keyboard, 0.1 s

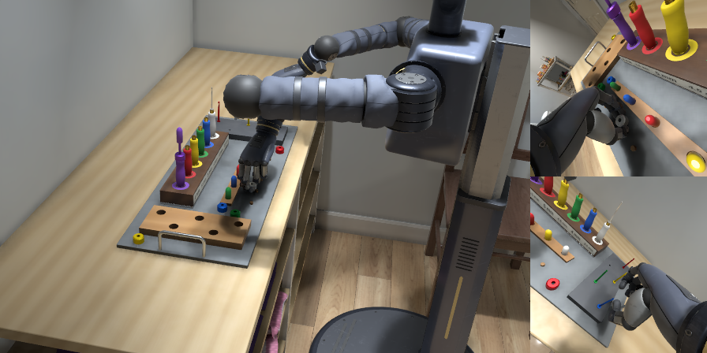R 76 751 1738, -13 99 0, -99 -13 0, 12, tips 18 28 106, 17 67 108, 6 43 74, -10 40 66, -22 39 59. L 4 828 1404, 5 100 -3, 48 0 88, 20, tips 15 -28 124, 24 -62 126, 7 -63 126, -10 -40 66, -21 -39 59. Base. Camera 854, 2 50 87, 100 -5 0

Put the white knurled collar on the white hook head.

L> x16
